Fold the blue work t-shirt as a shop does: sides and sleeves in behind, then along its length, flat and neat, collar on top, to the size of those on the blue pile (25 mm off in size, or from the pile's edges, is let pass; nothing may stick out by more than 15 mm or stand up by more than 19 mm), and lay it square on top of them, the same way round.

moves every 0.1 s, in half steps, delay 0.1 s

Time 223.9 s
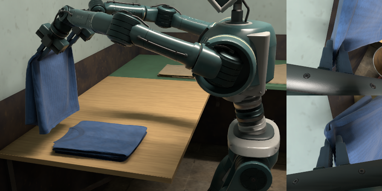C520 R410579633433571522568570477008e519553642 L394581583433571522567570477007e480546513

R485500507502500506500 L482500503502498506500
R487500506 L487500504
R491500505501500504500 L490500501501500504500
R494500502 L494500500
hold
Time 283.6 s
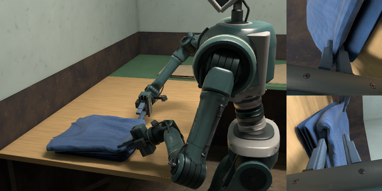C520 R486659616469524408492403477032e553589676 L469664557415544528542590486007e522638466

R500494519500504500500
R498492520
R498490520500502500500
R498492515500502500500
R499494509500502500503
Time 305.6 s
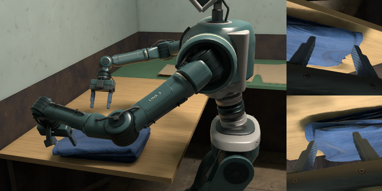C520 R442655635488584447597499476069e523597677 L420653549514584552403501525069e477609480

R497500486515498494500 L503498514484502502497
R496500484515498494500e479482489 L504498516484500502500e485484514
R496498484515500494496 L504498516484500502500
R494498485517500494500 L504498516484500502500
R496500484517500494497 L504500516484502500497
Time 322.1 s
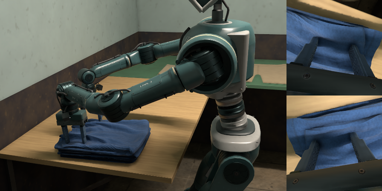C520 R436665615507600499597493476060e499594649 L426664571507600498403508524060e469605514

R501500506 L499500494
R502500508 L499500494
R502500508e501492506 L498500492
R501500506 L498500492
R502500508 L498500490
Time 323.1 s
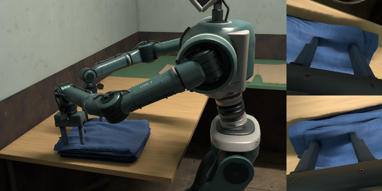C520 R437665618507600499597493476060e500593651 L425664567507600498403507524060e469605511

R501500506 L499500494
R501500504
hold
hold
hold
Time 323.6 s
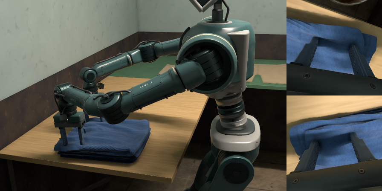C520 R438665620507600499597493476060e501593652 L424664566507600498403508524060e469605510

L500500498
hold
R500500502 L500500498
R501502504 L499502496
R502502508 L498502492
R502500508 L498500492
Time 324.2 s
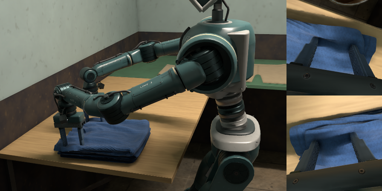C520 R438665620507600499597493476060e501593652 L424664566507600498403508524060e469605510

R502500510 L500500492
R502500510 L500500492
R502502510 L498500490
R502502508 L498500490e496494493
R502500508 L498502490
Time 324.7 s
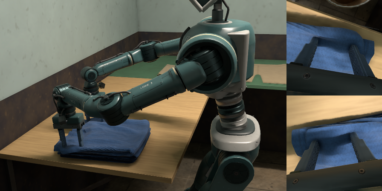C520 R438665622507600499597493476060e502593654 L424664563507600498403508524060e469605508

R502500508 L498500492
R502500510 L498500492
R502502508 L498500492
R501502506
L499502496
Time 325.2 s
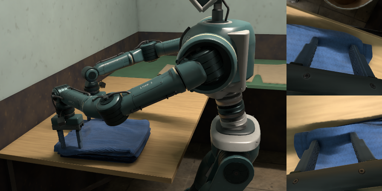C520 R439665625507600498597493476060e503593656 L423664561507600498403508524060e469605505

R500500502
hold
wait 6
R500494500 L498494500
R500488500 L498488500
R500480502 L500480500
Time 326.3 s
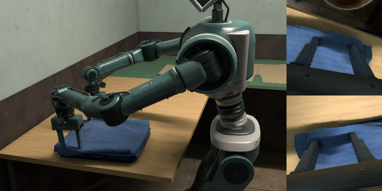C520 R439664625507600499597493476060e503592656 L423664561507600498403508524060e469604505

R500474500 L500474500
R500468500 L500470500
R500468500498500500500 L500468500502500501500
R500470500494500501500 L500470500506500500500
R500470498490500502500 L499470502508500498500
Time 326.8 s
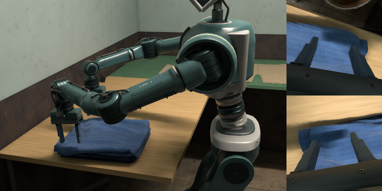C520 R439657625507600498597493476060e503589659 L423656561507600499403507524060e468602503

R497470497490500502500 L497470505509500496500
R496470499490500502500 L495472505510500498500
R493470498490500502500 L495472505510500498500
R493472498490500502500 L497472505510500498500
R496480499492500502500 L497478503508500498500
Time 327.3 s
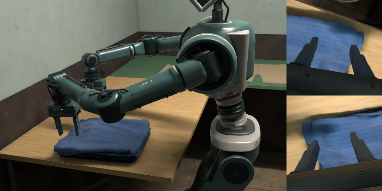C520 R438649624504599488597493477060e505587662 L422649562509599508403507525060e467600501

R496486499494500501500e501488506 L497486503506500499500
R496492499
R498496500
hold
hold
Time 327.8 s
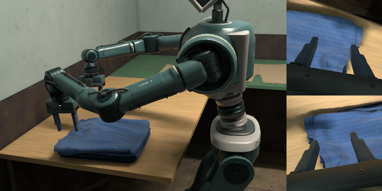C520 R437646624503599485597493477060e505586662 L422646562510599511403507525060e467599501

hold
R497504497 L499502504
R494506491 L499506511
R488510484500500502500 L497510519500500502500
R483514482503502503497 L494512526499500504497
R482516478 L495514530
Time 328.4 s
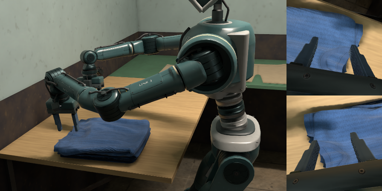C520 R435648621502599486597494476057e503586659 L421648566509599511403506525057e467600504

R480516476500500502500 L494514532499498502500
R479514474501500504500 L494516532499498504500
R480514476503500503500 L494516532
R480514476503500503500 L496516532501500504500
R480516476503500503496 L494514532501500504496
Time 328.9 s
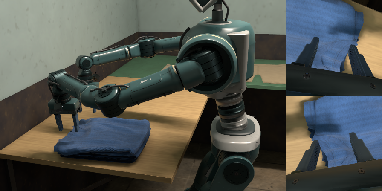C520 R430652616500599487597497476057e500588653 L420652574506599511403504524057e467600512

R480516476 L493514531
R480516476 L496514532499500502500
R480514476500500502500 L495516530
R483514480503502503500 L495514528499500504500
R486510485 L495510522
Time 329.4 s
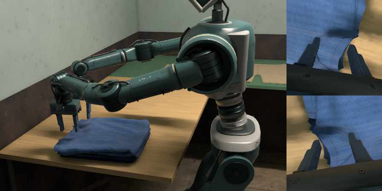C520 R425656609499599489597499476053e496590643 L418656582504599510403501524053e468599521

R491506488500500502500 L498506515
hold
R498502499
L500500500
R500500500
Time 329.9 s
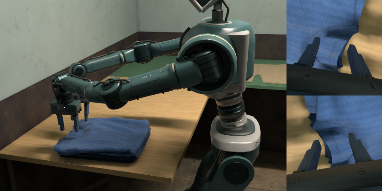C520 R423657607497599489597500476053e495590639 L418657585503599510403500524053e469598525

L500502500
R500504502 L500504500
R500508500 L500508500
R502514500 L500514500
R502516500 L502516500
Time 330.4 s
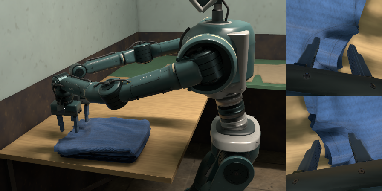C520 R423659607497599489597500476053e495591639 L418659585503599510403500524053e469599526

R502518500 L502518500
R502518500 L502518500
R502518500 L502518501
R502518500 L502516500
R500514500 L500514500
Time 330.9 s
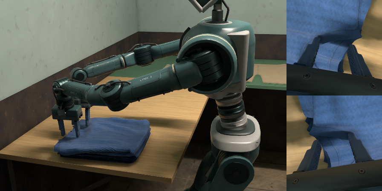C520 R424663607497599489597500476053e495593638 L418663585503599510403500524053e470601526

R500510500502500500500 L500510500
R500506500
hold
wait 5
L500502500
R500502500 L500504500
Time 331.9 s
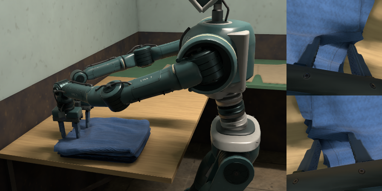C520 R424665607498599490597500476053e495594637 L418664585503599510403500524053e470601527

R500506500 L500506500500500500497
R500506498 L500508500500500500508
R500506498500500500497 L500508500
R500506500500500500509 L500506502
R500506500 L500506502
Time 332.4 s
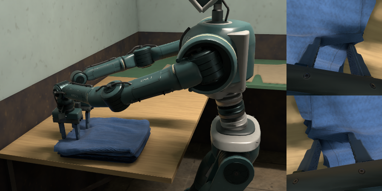C520 R424666607498599490597500476050e495595636 L418666585503599510403500524051e471602528

R500506498 L500506500
R500506498 L500506500
R500506500
R500506500
hold
L500508500
R500506500
hold
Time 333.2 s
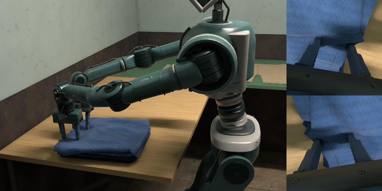C520 R424667607498600490597500476052e495595635 L418666585503599510403500524051e471602528

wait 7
R500508500500500498500 L502506501500500498500
R500508500499500496500 L502506501499500496500
R500506500499500496500 L502508500499500496500
hold
hold
R500506498498500500492 L502508500500500498493
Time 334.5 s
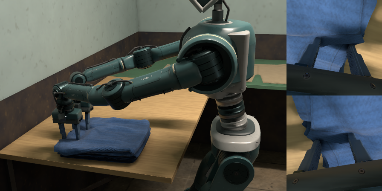C520 R424667607500599490597498476052e495595633 L418666585504599510403502524051e471601530

R502506500
R504506499 L504508499500500498490
R506508499500500498497 L506508499500500500496
R508508498500500498490 L508508498500500500497
R508506498 L507508496
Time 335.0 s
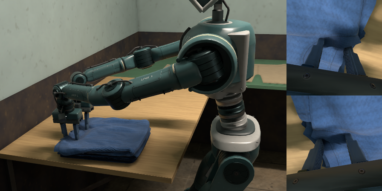C520 R424667606499599489597498476038e495595635 L419666585504599510403501524040e471602529

R508506500500500500497 L508508498500500498493
R508508498 L508508498
R508508498500500498494 L507508496500500498496
R508508500 L507508496
R508508500500502498495 L507508496500500498494
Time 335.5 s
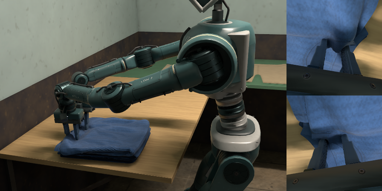C520 R426667606499599490597498476027e496596637 L420666585504599510403502524027e471603527

R508508500 L507508496
R508508500500500498494 L507510496500500498495
R508508498 L508508498
R506508500500500500494 L507508496500498498495
R508508500 L507508496
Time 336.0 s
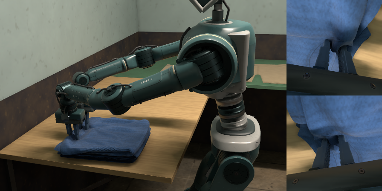C520 R427667606499599489597498476018e496596639 L422666585504599510403502524016e471604525

R508508500500500498496 L507510496500500500496
L507510496
R506508500500500498496 L507508496500500498497
R508508500 L507508496
R508510500 L505510497
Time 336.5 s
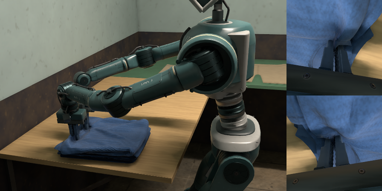C520 R429667606499599489597498476004e497596641 L423666584504599510403502524004e471605523

R506508499
hold
L503508497
hold
hold
hold
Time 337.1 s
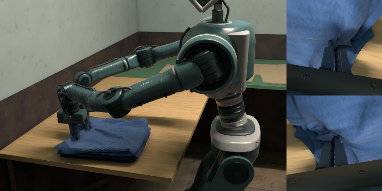C520 R429667605499599489597498476004e497596642 L424666584504599510403502524004e471605522

L503510497
hold
L503508497
hold
hold
L503510497
hold
hold
L503508497
hold
hold
hold
L503510497
hold
hold
hold
L503508497
R504510499
hold
R504508499
L501510498
hold
hold
hold
L503508497
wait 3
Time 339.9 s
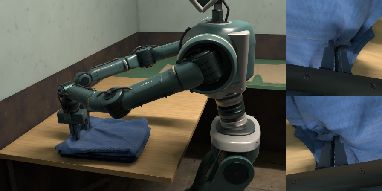C520 R429667605499599489597498476004e497596642 L424666584504599510403502524004e471605522

hold
hold
hold
L501510498
hold
hold
L503508497
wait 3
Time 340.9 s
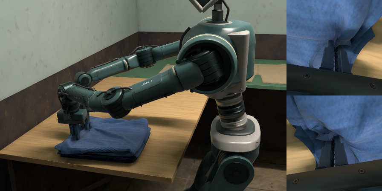C520 R429667605499599489597498476004e497596642 L424666584504599510403502524004e471605522

L501510498
hold
hold
R502508501
L503508497
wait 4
L501510498
hold
hold
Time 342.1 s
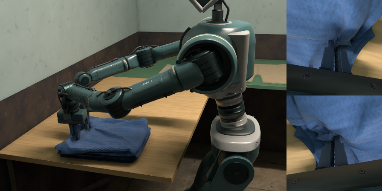C520 R429667605499599489597498476004e497596642 L424666584504599510403502524004e471605522

hold
R504504499502502500500 L503504497
R504498499 L503498497500500500500
R504488501 L503488497
R504478501500500502500 L503478497
R504474499 L504474499499500502500
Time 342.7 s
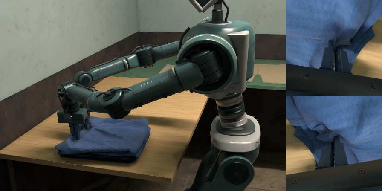C520 R430665605499599490597498476004e498595644 L424665584504599510403502524004e470605520

R504472499500502502500 L504472499
R504472499 L505472497
R506472499 L506472499
R508474498 L508472498
R508474500 L508472498
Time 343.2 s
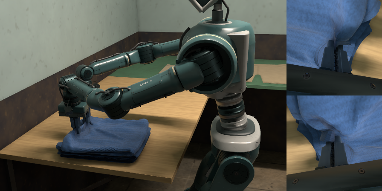C520 R431658605498599490597500475004e498593647 L425658583503600509403501524004e469604518

R508474498 L508474498
R510476498 L508478498
R508482498 L508482498
R504488499 L506486499
R502494500
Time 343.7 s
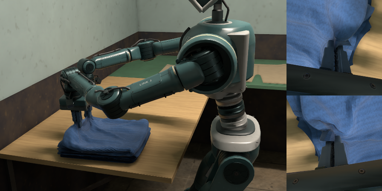C520 R433652605498599490597500475004e499590650 L428651583503600509403501524004e469603515

R502498500 L500498500
hold
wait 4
R504500499500500502500 L504498499500500502500
R508498498501500504500 L508498498501500506500
R514494497502500508500 L514496497502498508500
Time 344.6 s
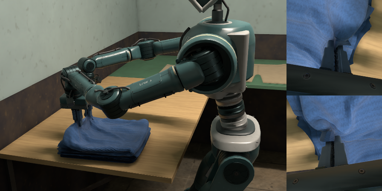C520 R434651604497599490597500475004e499590651 L428650583503599510403500524004e468603515

R517492496502500510500e510492524 L517494496502498510500
R519492495502500510500e513490526 L519492495502500510500
R519492495503500512500 L519492495502500510500
R521494495503500512500 L521494495503498512500
R521494495502502510500 L521494495503498512500
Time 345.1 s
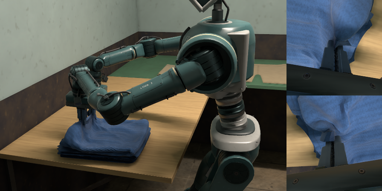C520 R438649603487599493596511475004e503589658 L433648581493599512403490523004e470606506

R521492495502502510500 L519492495503500512500
R521492495502500510500 L519492495502500510500
R521492495502500510500 L521492495502498510500
R519492495502500510500 L519492495502498510500
R516494496502500508500 L516494496502500508500
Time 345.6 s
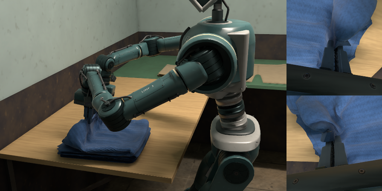C520 R444647602479598495595519475004e505588662 L438646580483597515404480521004e471608502

R510496498501500506500 L510496498501500506500
hold
R502500500
hold
L500500500
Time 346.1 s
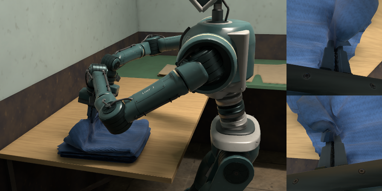C520 R446646601474597496594524475004e507588664 L441645579479596516405476521004e471609499

hold
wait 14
R502502500500502502500 L504500499501500504500
R506506499501502504500 L508500498502500510500
R512510499501500506500 L511502495503498514500
R514510499502500508500 L515502494502498516500
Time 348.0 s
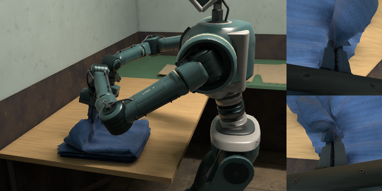C520 R447646601473596497593525474004e507588664 L441645579476596517406473521004e472609498

R516512496501500506500 L517504496502498518500
R516512496500502506500 L517502496504498517500
R514512499500502508500 L516502496504498517500
R514512499502502508500 L516502496504498517500e506504482
R512510497 L514500497504498516500
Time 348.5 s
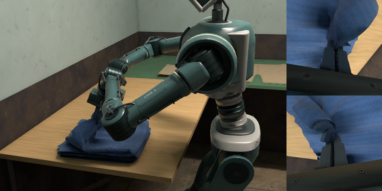C520 R451650601466594498591532473004e510591666 L446646578459589520412456517004e474612493

R508506498501500504510 L509498496503500512500
R504504501 L506500499
hold
R500500500
R500500498500500500514
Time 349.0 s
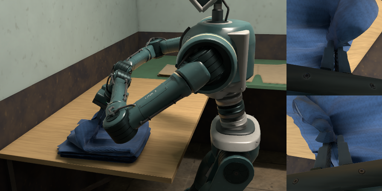C520 R452651600464593499590535473014e510592667 L448646577453586521415450516004e475613491

hold
R500500500
hold
R500500500500500500513
hold
